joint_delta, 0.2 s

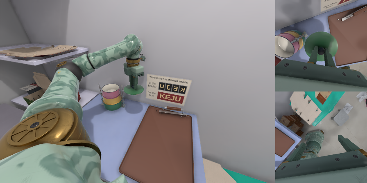R joints 124 57 -91 118 -113 126 -162, 405 -249 269, 0 0 -100, 0 -100 0, 110. L joints 102 83 -76 99 145 -136 72, 413 493 218, 0 0 -100, 6 -100 0, 22. Torso joints 301. Base. Head 54 33. Camera 134 72 507, 49 68 -54, 81 -59 0

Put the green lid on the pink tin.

L518541509455522445543478 B500500500
